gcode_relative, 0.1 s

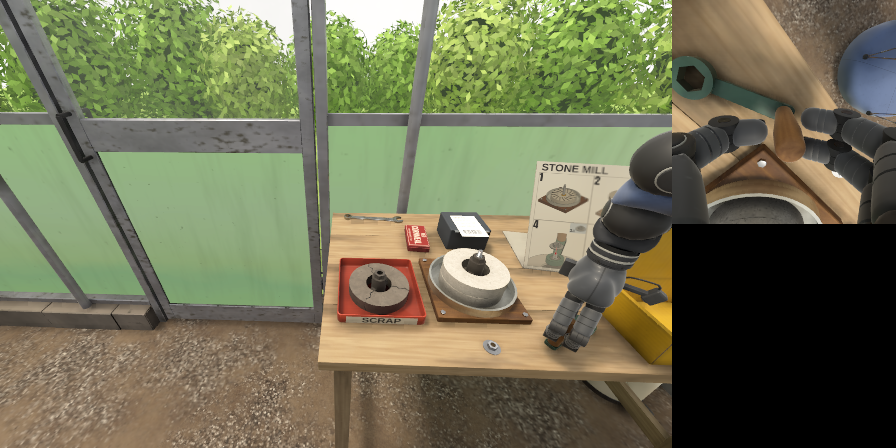R 549 -407 846, -6 4 -100, -79 61 7, 28, tips 0 -26 159, 15 24 160, -15 24 160. Base. Head 7 32. Camera 143 4 1331, 84 10 -54, 12 -99 -1

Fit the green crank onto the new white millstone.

G91 G1 X0.0 Y0.0 Z0.0 A0.0 B0.0 C0.0 S21.4
M100 (thumb) 0.0 2.4 0.1
M100 (index) 0.0 -1.7 0.0
M100 (middle) 0.0 -1.7 0.0
